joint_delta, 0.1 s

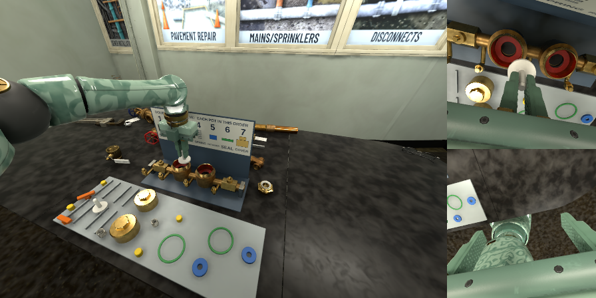R joints 161 61 -95 116 -111 156 -168, 339 -285 408, 0 -1 -100, -25 -97 0, 110. L joints 123 24 -117 67 143 -97 54, 639 193 161, -1 1 -100, -22 -98 -1, 10. Torso joints 201. Base. Head 6 36. Camera 217 9 499, 80 8 -59, 10 -100 0

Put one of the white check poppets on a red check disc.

R500500499500500500499500 L483499508439500480457496 B500500500
